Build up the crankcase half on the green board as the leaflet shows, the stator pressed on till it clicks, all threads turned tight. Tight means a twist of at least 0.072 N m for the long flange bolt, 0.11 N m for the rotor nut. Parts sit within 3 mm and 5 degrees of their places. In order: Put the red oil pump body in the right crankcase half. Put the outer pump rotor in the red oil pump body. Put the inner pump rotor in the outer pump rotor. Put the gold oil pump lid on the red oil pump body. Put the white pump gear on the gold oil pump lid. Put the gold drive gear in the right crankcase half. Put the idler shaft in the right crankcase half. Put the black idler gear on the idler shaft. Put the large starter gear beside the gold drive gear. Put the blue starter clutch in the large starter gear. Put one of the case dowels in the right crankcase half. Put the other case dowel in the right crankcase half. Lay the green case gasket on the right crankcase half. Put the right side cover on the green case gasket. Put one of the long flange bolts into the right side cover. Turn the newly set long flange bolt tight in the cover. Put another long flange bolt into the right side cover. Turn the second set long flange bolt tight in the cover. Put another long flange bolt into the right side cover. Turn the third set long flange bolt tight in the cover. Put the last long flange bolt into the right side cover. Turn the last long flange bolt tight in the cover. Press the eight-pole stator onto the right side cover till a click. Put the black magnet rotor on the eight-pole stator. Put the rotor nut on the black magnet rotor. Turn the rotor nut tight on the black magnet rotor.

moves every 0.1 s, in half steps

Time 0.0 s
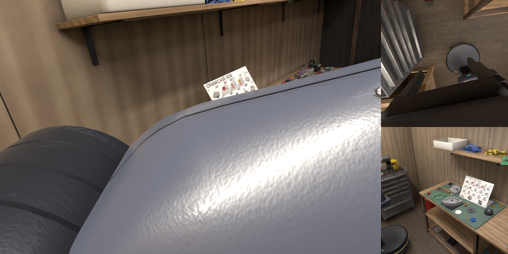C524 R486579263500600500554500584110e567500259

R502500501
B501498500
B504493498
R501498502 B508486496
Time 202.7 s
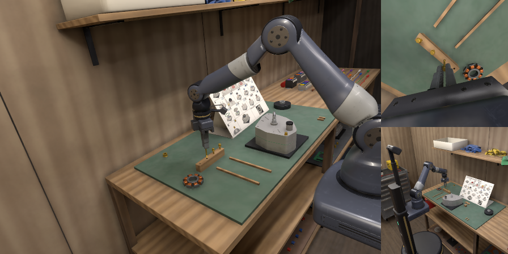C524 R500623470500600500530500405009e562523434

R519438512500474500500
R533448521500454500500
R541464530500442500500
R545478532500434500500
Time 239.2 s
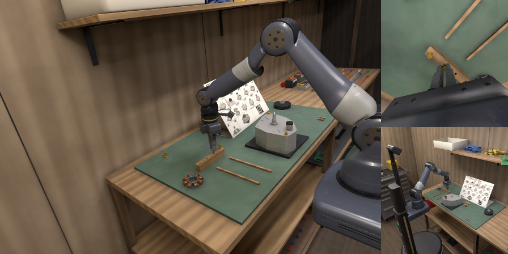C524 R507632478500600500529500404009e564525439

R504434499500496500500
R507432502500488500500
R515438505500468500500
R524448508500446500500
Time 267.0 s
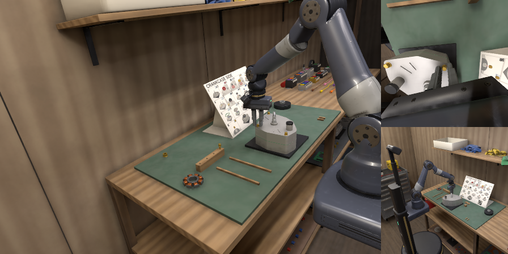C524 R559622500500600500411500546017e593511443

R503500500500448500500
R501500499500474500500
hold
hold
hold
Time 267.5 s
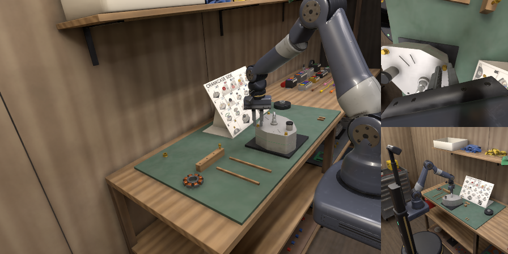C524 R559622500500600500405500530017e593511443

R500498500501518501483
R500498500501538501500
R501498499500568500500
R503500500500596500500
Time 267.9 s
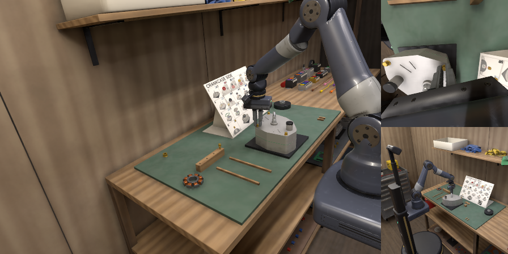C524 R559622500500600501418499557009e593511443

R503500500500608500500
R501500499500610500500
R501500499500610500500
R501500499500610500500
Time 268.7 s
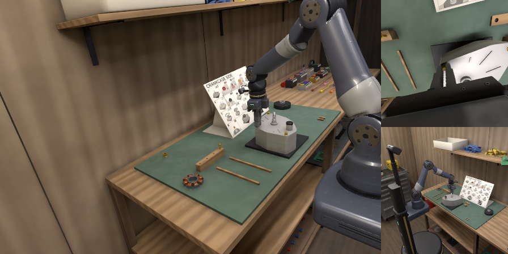C524 R559622500500600500565500576009e593511443

R501500499500610500500
R501500499500610500500
R501500499500612500500
R501500499500610500500
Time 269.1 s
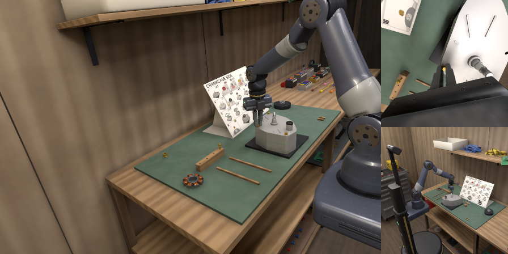C524 R559622500500600500599500513009e593511443

R501500499500610500500
R503500500500612500500
R503500500500612500500
R501500499501606499500
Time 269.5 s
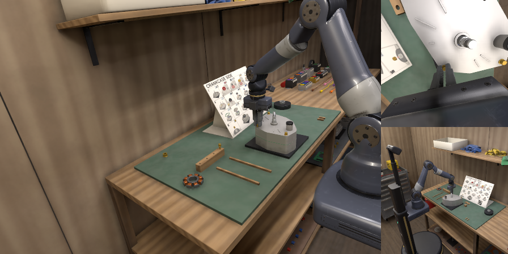C524 R559622500499600500569500427009e593511443

R501500499501580499500
R501498499500552500500
R501498499500528500500
hold
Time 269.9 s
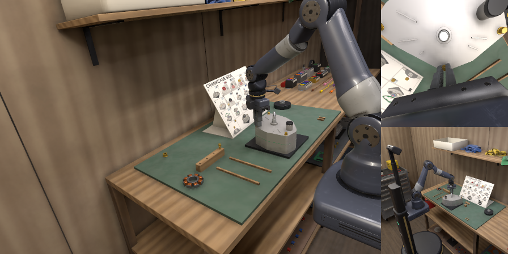C524 R559622500500600500532500405009e593511443

hold
R501498499500502500510
R501498499500500500508
hold
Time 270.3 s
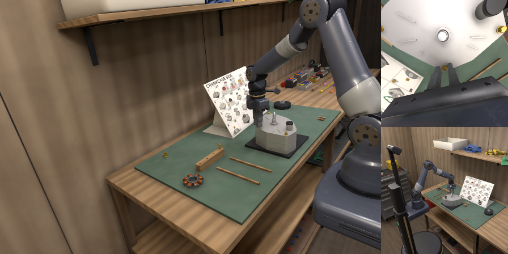C524 R559622500500600500532500405017e593511443

R501500501
R500496500
R499478499
R490464495501500501513
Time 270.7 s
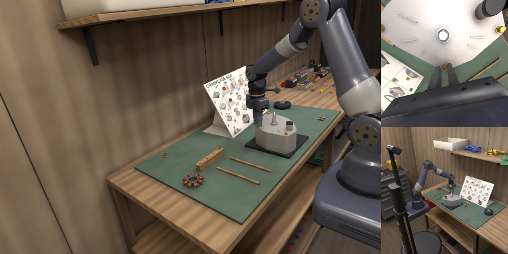C524 R559620500500600500532500405017e593510442

R461472487
R429492478500502500500
R405506473
R398514471
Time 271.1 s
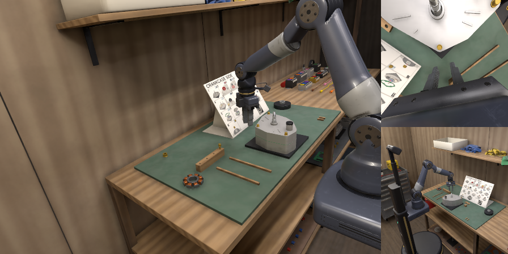C524 R545617496500600501531501405030e587511440

R398516469
R397516467
R404516472
R419518477499502501500
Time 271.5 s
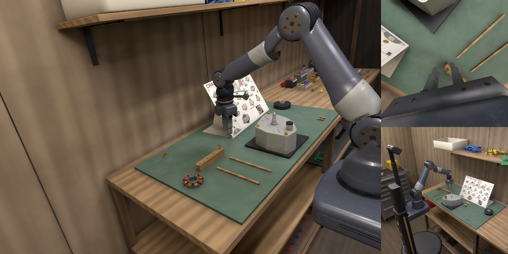C524 R522621489500600501531501405030e575518441

R448524485
R475526490
R493516495
hold
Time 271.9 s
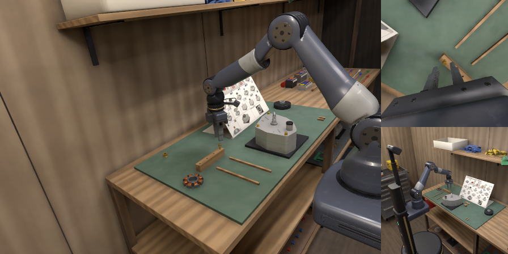C524 R514626487500600500530500405030e569522442

R503498500
hold
R503502500
R501518499
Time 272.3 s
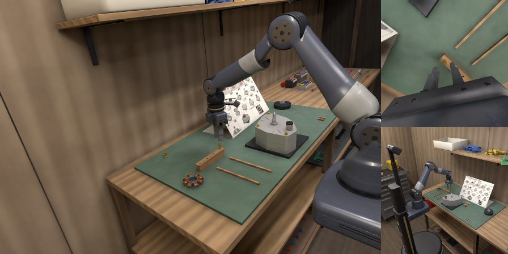C524 R515626487500600500530500405030e569522442

R503534497500502500500
R501536499
R503528500
R503514500
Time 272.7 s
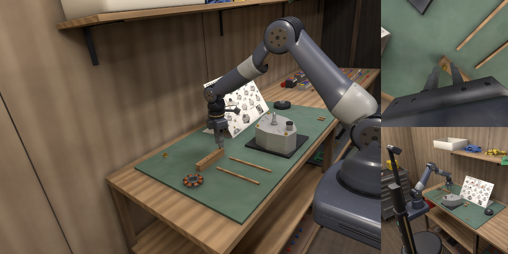C524 R515633487500600500529500404030e567525444

hold
hold
R501498499501500501470
hold
hold
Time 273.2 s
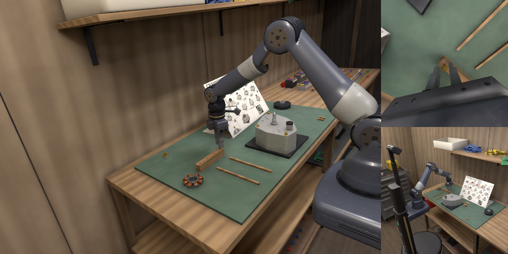C524 R515634487499600500529501404019e567525444

hold
hold
hold
hold
hold
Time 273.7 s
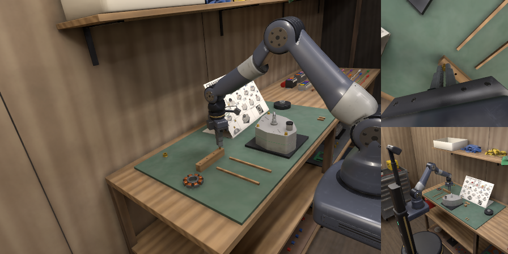C524 R515634487499600500529501404009e567525444

R503474500
R503448500
R503432500500498500500
R504430499500496500500
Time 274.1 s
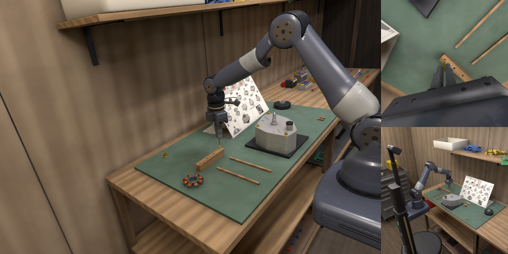C524 R515623487499600501530501405009e570521441

R511428501500486500500
R520430504499474499500
R531432507499456499500
R541440506500442500500
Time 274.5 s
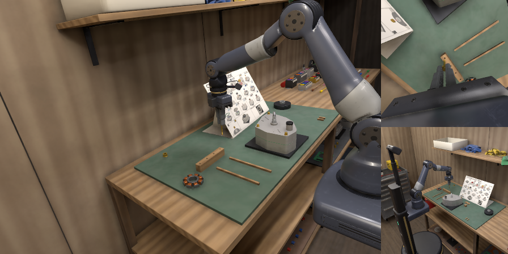C524 R520608488500600500554500416009e576515438

R546450506500434500500
R549460509500430500500
R549468509500426500500
R551474508500426500500
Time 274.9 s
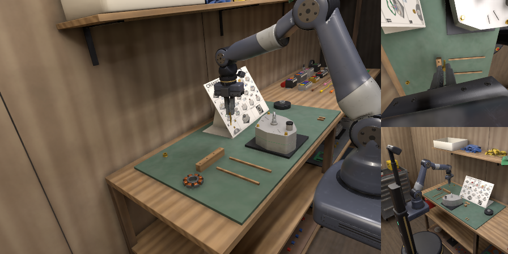C524 R530600490499600500590501456009e584510435

R551476508501426499500
R549476509501426499500
R549478509499426499500
R549480509499426499500
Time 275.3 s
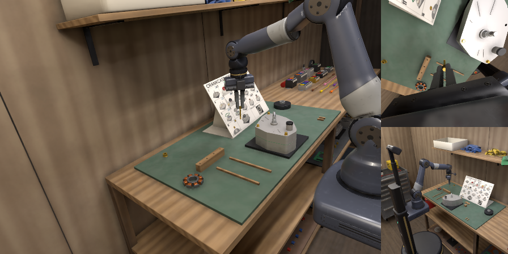C524 R539595491499600500600501503009e591507432

R550482511500426500500
R551484508500426500500
R551484508500426500500
R549486509501426499500
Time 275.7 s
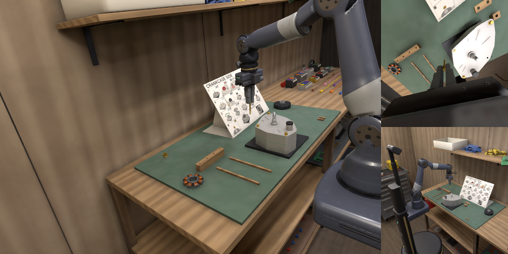C524 R551592494499600500579501561009e597504430

R550488511501424499500
R549488509500424500500
R549490509500426500500
R551492508501426499500
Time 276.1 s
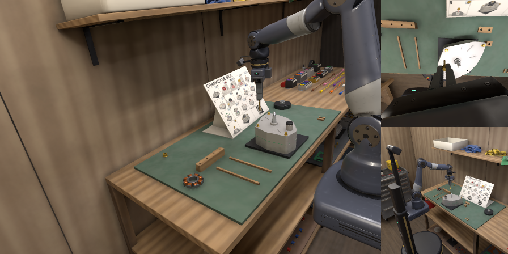C524 R562590496499600501534500594009e601503428

R549494509500426497500
R549496509499426499500
R549498509500426500500
R549498509500426500500
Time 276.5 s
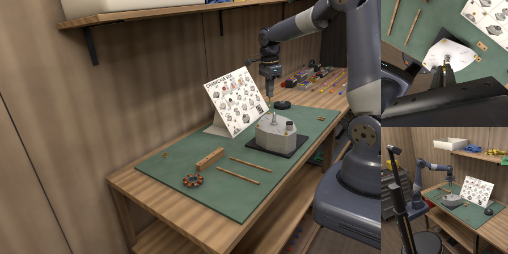C524 R571589498499600500485500599009e605502427

R549500509501426499500
R548502508501426499500
R548502508500428500500
R549506509500426500500
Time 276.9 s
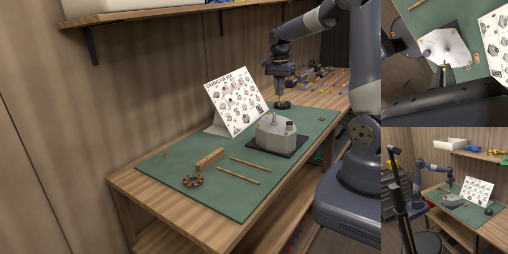C524 R583590500499600500430499571009e608501426

R549516509501426499500
R546524509501428499500
R539530507500438500500
R532536506500452500500
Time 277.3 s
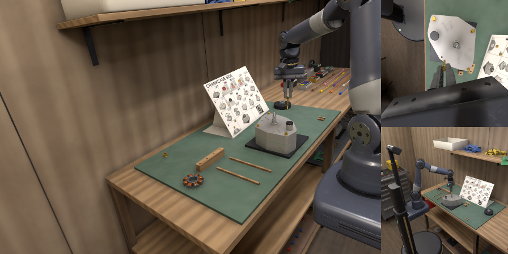C524 R593595502499600501404499529009e610501428

R522544504501466499500
R515546502501478499500
R508544500500488500500
R504536499500494500500
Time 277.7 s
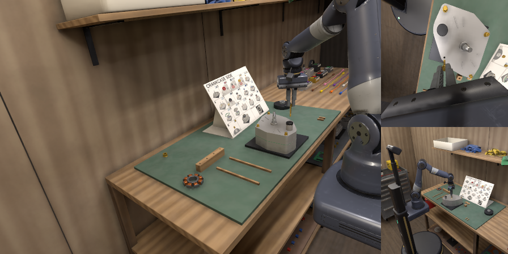C524 R595605503500600501401499514009e610503432

R501522499
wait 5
R500500500
hold
hold
R499498499
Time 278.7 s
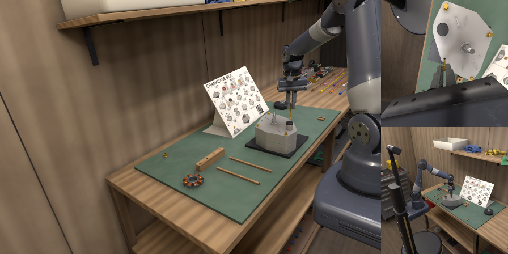C524 R595607503500600501401500513009e610503433

hold
R500500500
R500508500
R501516499
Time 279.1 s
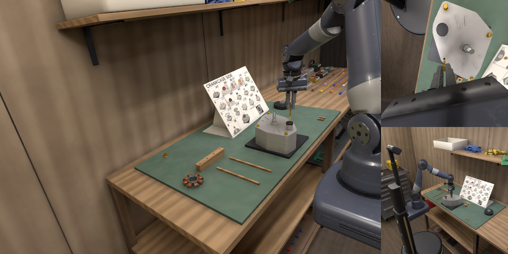C524 R595608503500600501401500513009e610503434

R500520497
R501516499
R500510500
hold
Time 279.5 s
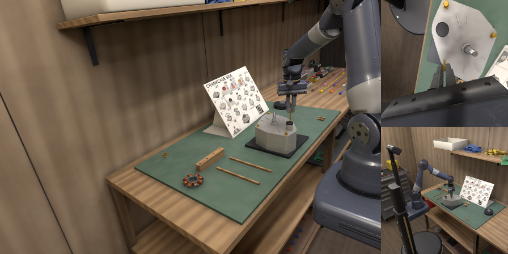C524 R595611503500600501401500513009e610504435

hold
hold
R501516499
R501532499
R500534500
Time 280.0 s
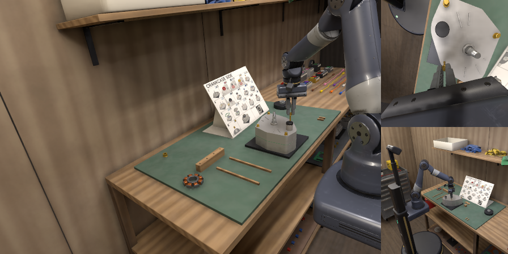C524 R595615503500600501401500513009e609505437

R500528500
R500520500
R501510499
R501506499
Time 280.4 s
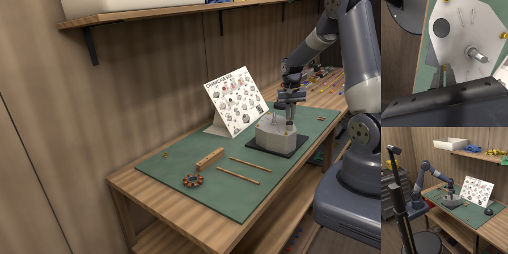C524 R595620503500600501401500514009e609506440

R501506499
R500506500
R500506500500502500500
R500504500500516500500
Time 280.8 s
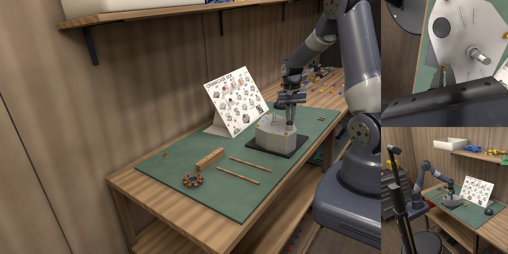C524 R595621503500600501401500514009e608507441

R500502500500538500500
R500502500500568500500
R500502500500596500500
R500502500501610501500
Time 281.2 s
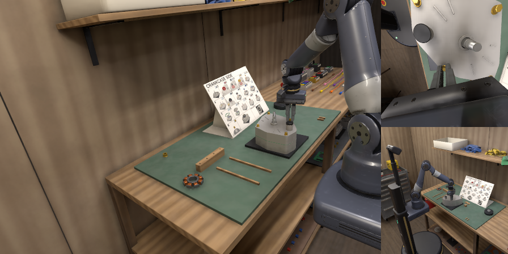C524 R595621503500600501419500558009e608507441

R500502500501610501500
R500502500500610500500
R500502500500610500500
R500502500501612501500
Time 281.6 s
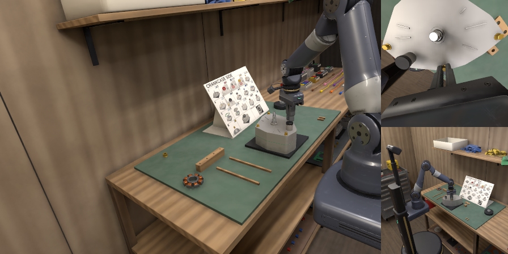C524 R595621503500600501488499599009e608507441

R500502500501612501500
R500502500501610501500
R500502500501612501500
R500502500501612501500
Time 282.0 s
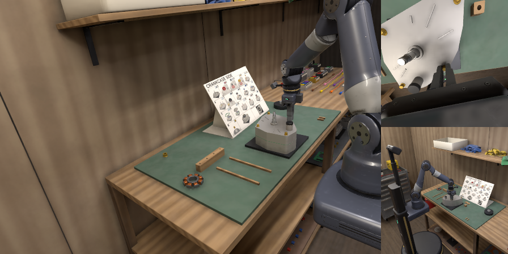C524 R595621503500600501566499575009e608507441

R499502499501612501500
R499502499501612501500
R499502499500610503500
R499502499500610503500
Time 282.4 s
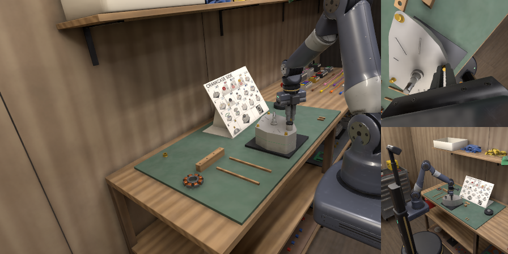C524 R595621503500600501600500501009e608507441

R499502499501610501500
R499502499500612500500
R499502499500610503500
R499502499501612501500
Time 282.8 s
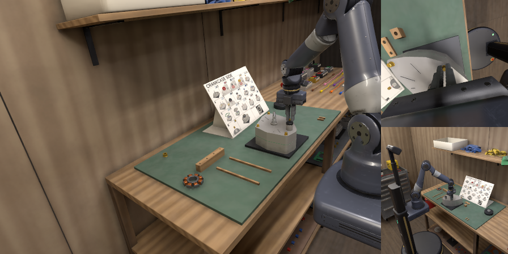C524 R595621503500600501568501427009e608507441

R499502499500610500500
R499502499501612501500
R499502499501612501500
R499502499500612503500
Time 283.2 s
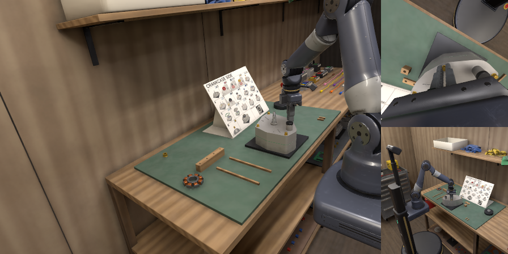C524 R595621503500600501492501400009e608507441

R499502499501612501500
R499502499501612501500
R499502499501606501500
R499502499500582500500
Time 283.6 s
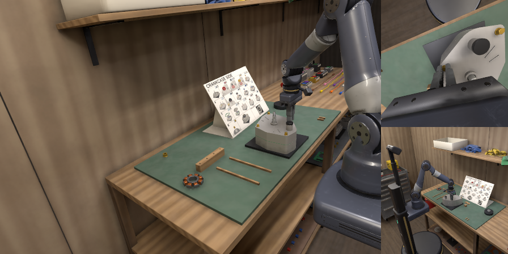C524 R595621503500600501428501431009e608507441

R499502499500550500510
R500502500501510501508
R500500500500472500500
R500498500500430500500
